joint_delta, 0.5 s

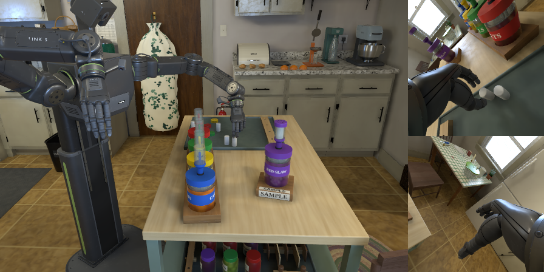R joints 157 54 -141 118 86 -81 89, 478 -308 1186, 0 0 -100, 79 -62 0, 81, tips 13 -10 103, 18 89 104, 3 90 105, -11 90 102, -24 88 86. L joints 81 76 -98 92 119 -47 -56, 489 362 923, 0 0 -100, -56 83 0, 34, tips 13 -16 104, 20 -62 106, 6 -63 105, -8 -34 56, -18 -33 50. Torso joints 747. Base. Camera 1059 -750 1447, -51 77 -39, 84 54 -2

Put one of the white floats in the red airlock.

R499501498502498501501500 L471487498485510527477486t500493500i500510500m500508500r500500499l500500500 T501 B500500500
